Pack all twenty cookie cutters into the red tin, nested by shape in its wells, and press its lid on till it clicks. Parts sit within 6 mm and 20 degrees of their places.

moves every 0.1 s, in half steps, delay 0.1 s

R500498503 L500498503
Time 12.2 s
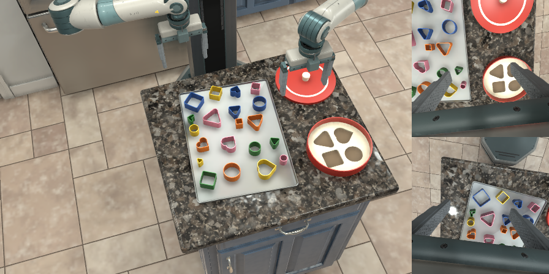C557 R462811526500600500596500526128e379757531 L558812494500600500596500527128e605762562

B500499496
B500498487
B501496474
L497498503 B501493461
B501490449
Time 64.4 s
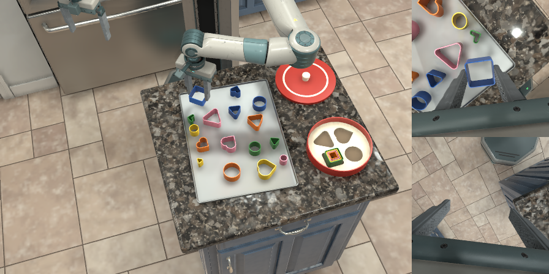C557 R378811561500600500594500467128e312758613 L474848516500600500409500542056e558788516

L628494435499478499500
L631496432499476499500
L631498432500476500500
L632498433500476500500
L632498433499476499500
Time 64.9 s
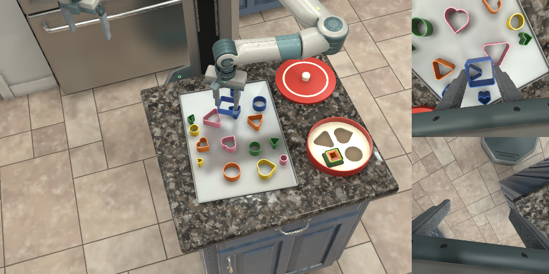C557 R378811561500600500594500467128e312758613 L499847503500600500404500526056e581785526

L632498433499478499500
L632498433499478499500
L631498432499478499500
L631498432499476499500e543484539
L631498432499476499500e536488535
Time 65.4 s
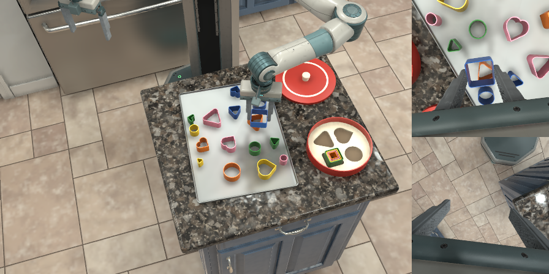C557 R378811561500600500594500467128e312758613 L526847488499600501401499510056e595784538

L632496433499476499500e527488526
L631498435499478499500
L632498433499478499500
L629498433497476497500
L631500432497476497500
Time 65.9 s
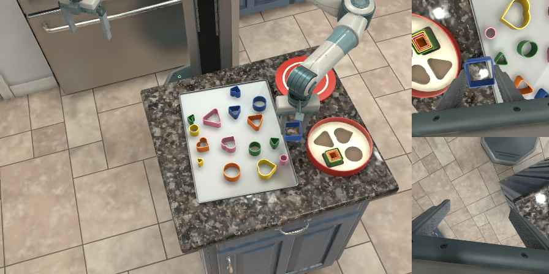C557 R378811561500600500594500467128e312758613 L550847475499600501400499495056e602781544

L628504435497476497500
L615510442499478499500
L597514449499480499500
L572516464499486499500
L546514475497490497500
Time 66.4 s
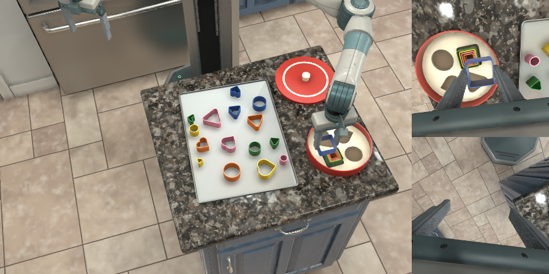C557 R378811561500600500594500467128e312758613 L579849461499600501403499477056e601782543

L524508487
L510502496
hold
hold
hold
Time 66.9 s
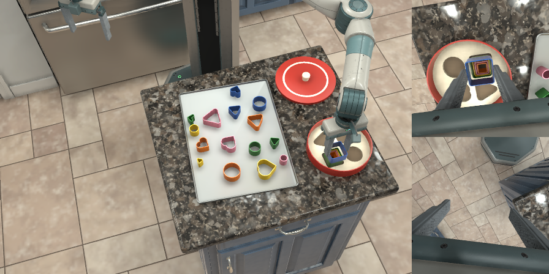C557 R378811561500600500594500467128e312758613 L585851457500600500404500473056e599783542

hold
L497496503
L494496503
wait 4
L499504504
L497512503
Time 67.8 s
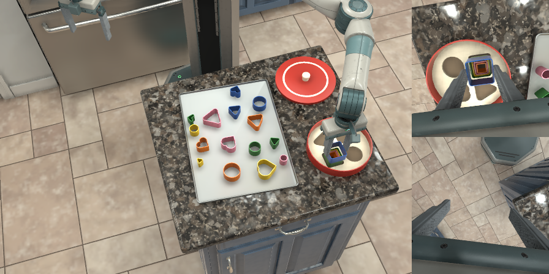C557 R378811561500600500594500467128e312758613 L584851457500600500404500473056e599783542

L497522503
L499530501
L500532503
L499532504
L499524504
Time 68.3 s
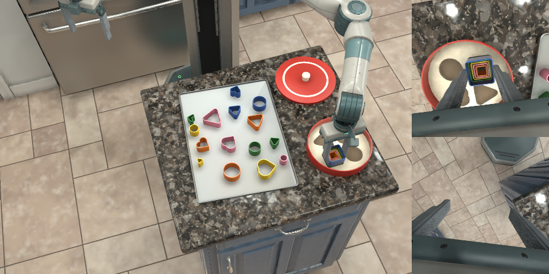C557 R378811561500600500594500467128e312758613 L584857457500600500404500473056e599784541

L497518503
hold
hold
hold
L499500501500500500510
L499500501500500500506
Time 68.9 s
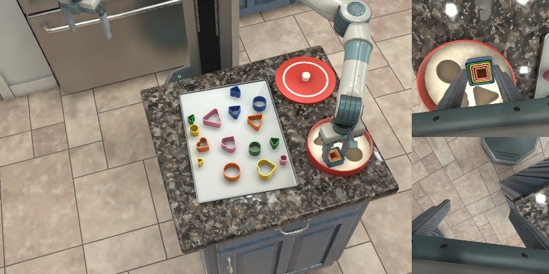C557 R378811561500600500594500467128e312758613 L584860457500600500404500473056e599786541

hold
hold
L499494504
L499490504
L500484503
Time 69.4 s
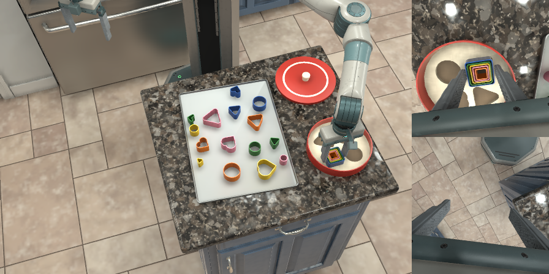C557 R378811561500600500594500467128e313758613 L584860457500600500404500473062e599786541

L499460501
L497438503
L486432503
L470444505500500500466
L443460504e484486482
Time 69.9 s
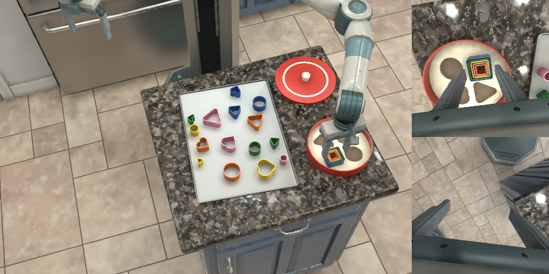C557 R378811561500600500594500467128e312758613 L584853457500600500404500473062e599783542

L418472501e476490473
L393482501e470492471
L376490502e461504465
L367492502e453504457
L363496503
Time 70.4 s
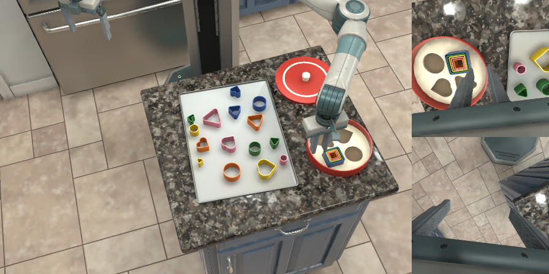C557 R378811561500600500594500467128e312758613 L567847457500600499404500473028e595781538

L363496503
L363496503
L361498502
L361498502
L361498502
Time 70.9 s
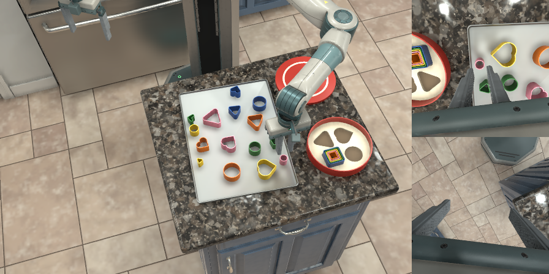C557 R378811561500600500594500467128e313758613 L539847457500600500404500473028e585783529

L363496503
L363496503
L363496503
L361498502
L363498500
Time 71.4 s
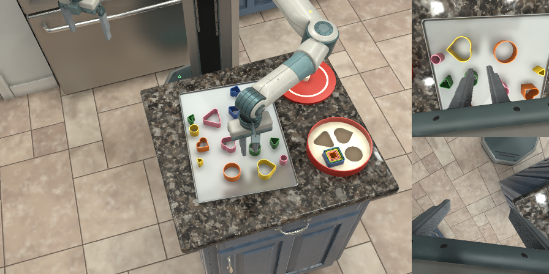C557 R378811561500600500594500467128e313758613 L511847456500600500404500473028e568784519

L363506500
L366514503
L378528504e395512473
L397536503e409514481
L425538502
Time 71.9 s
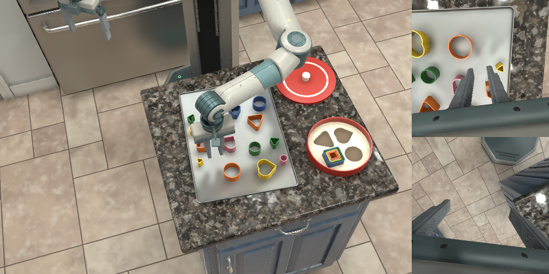C557 R378811561500600500594500467128e312758613 L483849456500600500404500473028e547786512

L451534502
L473522502
hold
hold
hold
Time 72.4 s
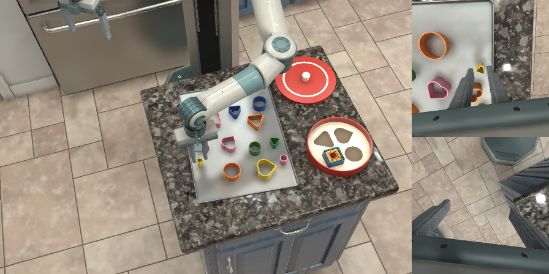C557 R378811561500600500594500467128e312758613 L472856456500600500404500473028e538788511

hold
hold
hold
L504498501
hold
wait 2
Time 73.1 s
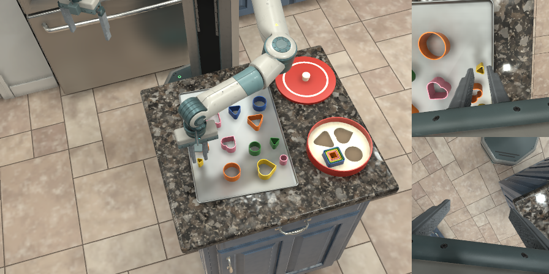C557 R378811561500600500594500467128e312758613 L472856456500600500404500473028e538788511

hold
L501508504
L503518506
L503526506
L501528504
L501524501
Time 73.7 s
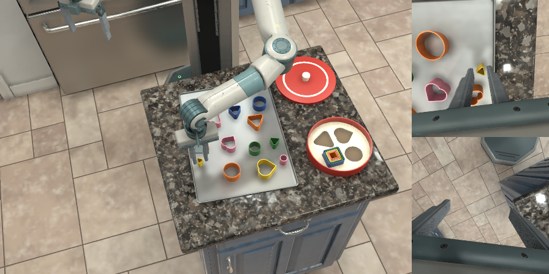C557 R378811561500600500594500467128e312758613 L472859457500600500404500473028e539790511

L501516501
L501508501
hold
hold
L500500503500500500490
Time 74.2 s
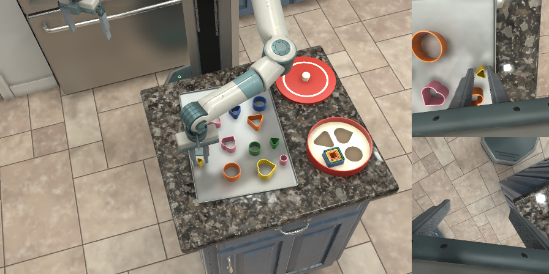C557 R378811561500600500594500467128e312758613 L472862456500600500404500473028e538792511

hold
hold
hold
L501500501500500500494
hold
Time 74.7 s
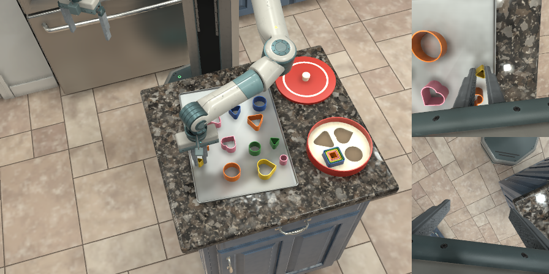C557 R378811561500600500594500467128e312758613 L472862457500600500404500473019e538792511

L501496501
L501492501
L501470501
L503436503
L510420504500502500500
L521428507500508500500
L545450511501518501500
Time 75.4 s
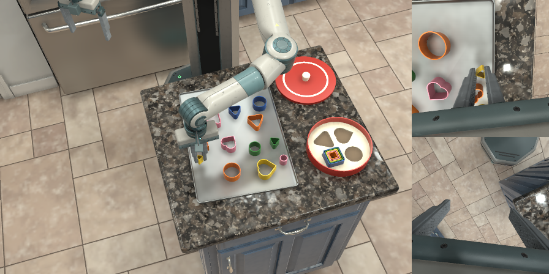C557 R378811561500600500594500467128e312758613 L473854456500600499404500473018e539788511

L572468515501526501500
L604480520501534501500
L626488525500536500500
L640492528500538500500
L645494529501538499500
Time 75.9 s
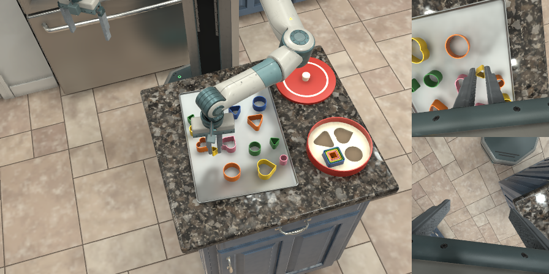C557 R378811561500600500594500467128e312758613 L485848459500600500401500489018e554785514

L646496528501538499500
L646498528501538499500
L646498528501538499500
L646498528501538499500
L645498529500538500500
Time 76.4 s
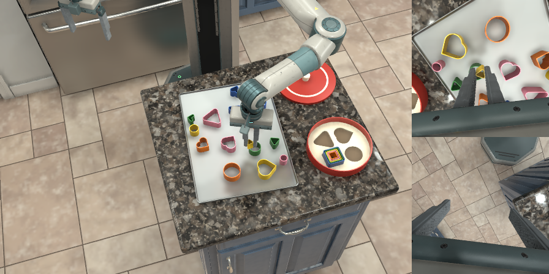C557 R378811561500600500594500467128e312758613 L518847464500600500402500519018e578784525

L646498531500536500500
L646498528500536500500
L646496528501538499500
L646500528501538499500
L645504529501538499500
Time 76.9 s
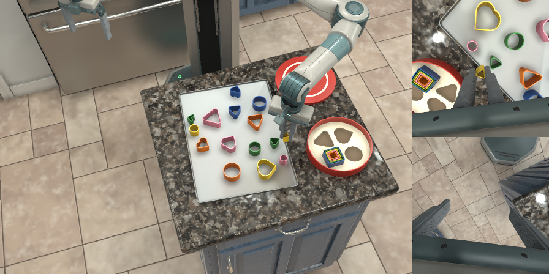C557 R378811561500600500594500467128e312758613 L545847469500600500409500542018e597782540

L638508528500536500500
L621512525500534500500
L595514520499528499500
L567514515499522499500
L541510509499514499500
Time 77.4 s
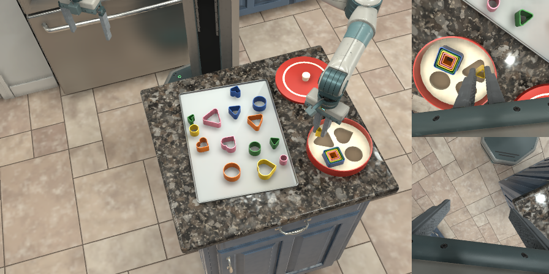C557 R379811561500600500594500467128e312758613 L575850475500600500424499565018e609781553

hold
hold
hold
L500498503
hold
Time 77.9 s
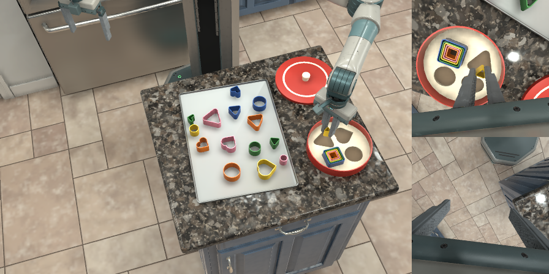C557 R378811561500600500594500467128e312758613 L580851476500600500428500570018e611781556

hold
hold
L497496503
L496496504
hold
L497496503
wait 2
L497506500
L497516500
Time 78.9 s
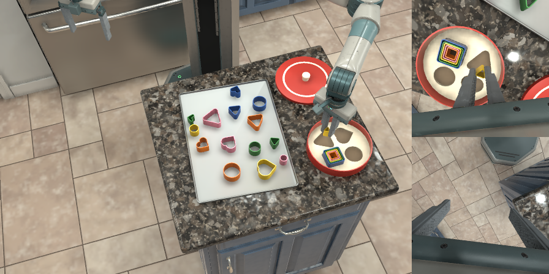C557 R378811561500600500594500467128e312758613 L580851476500600500428500570018e611781556

L497528500
L499536501e494506492
L499540501e494504492
L499538504
L499530504
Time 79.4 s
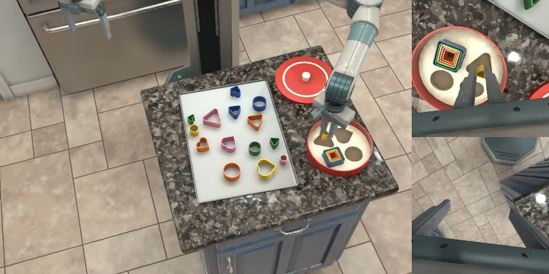C557 R378811561500600500594500467128e312758613 L580857475500600500428500570018e610782555

L499522504
hold
hold
hold
L499500501500498500510
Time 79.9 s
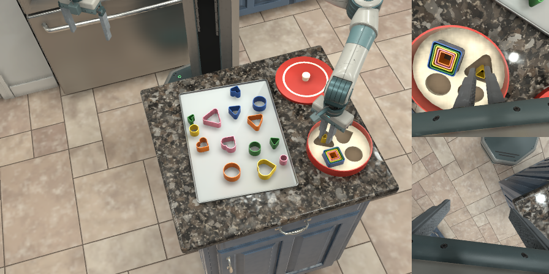C557 R378811561500600500594500467128e312758613 L580862476500600500428500570018e610782555

L499500501500498500506
hold
L500498503500500500500
L500496503
L500492503
L500484503
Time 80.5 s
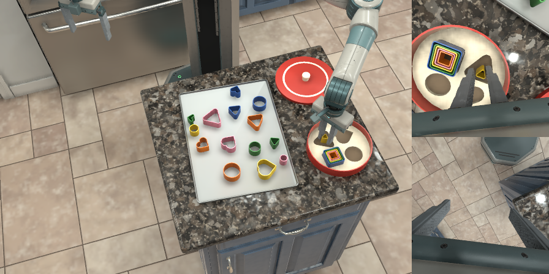C557 R378811561500600500594500467128e312758613 L580862475500600500428500569024e610783555

L499460501
L497436503
L486428503
L469436503500498500514
L443452501500496500500
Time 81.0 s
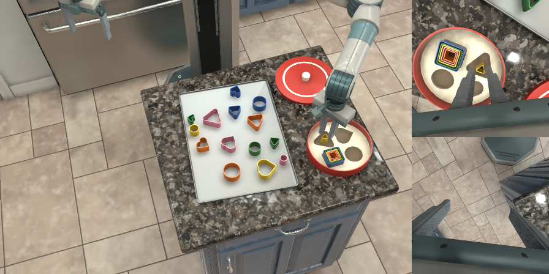C557 R378811561500600500594500467128e312758613 L579853475500600500428500569024e610781555

L418466498500494500500
L395478499501492499500
L376486499500492500500
L367498499500492500500
L366512500500492500500e443508436
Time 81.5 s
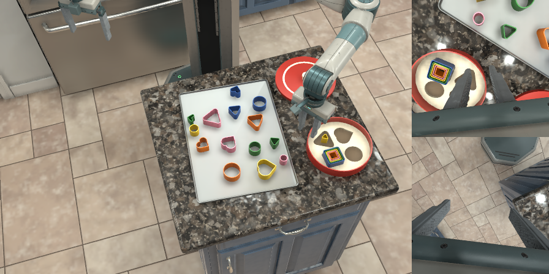C557 R378811561500600500594500467128e312758613 L563848475500600500425500566038e605781549

L377526500501494501500e444514443
L397536500501494501500e448516450
L422538500
L448534502500496500500
L470520502
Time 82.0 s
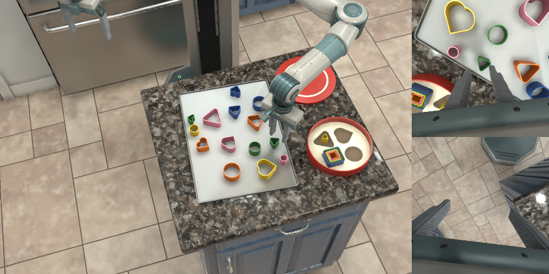C557 R378811561500600500594500467128e312758613 L538854474500600501422500562038e595784538

hold
hold
hold
hold
L500508503
L499516504
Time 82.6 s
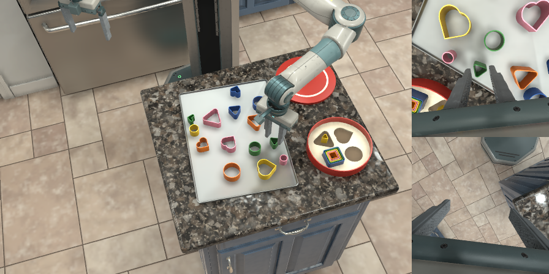C557 R378811561500600500594500467128e312758613 L536856474500600500421500562038e593785536

L499524504
L499528504
L500524503
L500516503499500501490
L499508501
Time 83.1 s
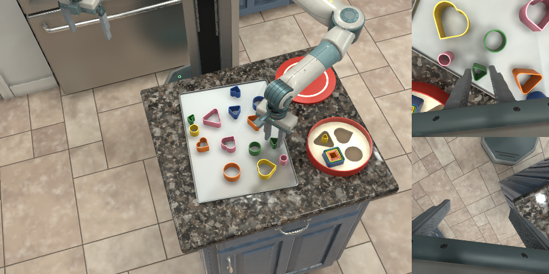C557 R378811561500600500594500467128e312758613 L536861474500600501421500562037e593787536

hold
L500502503
L500502503500500500494
hold
L500500503
L500496503
L500486503
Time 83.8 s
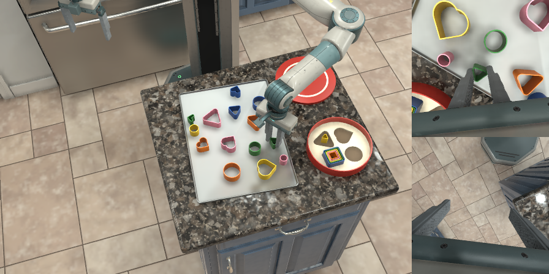C557 R378811561500600500594500467128e313758613 L536862474500600500421500562029e593787537

L500456503
L503426503500498500500
L513422504500488500500
L527438504501476499500
L552458504501458499500
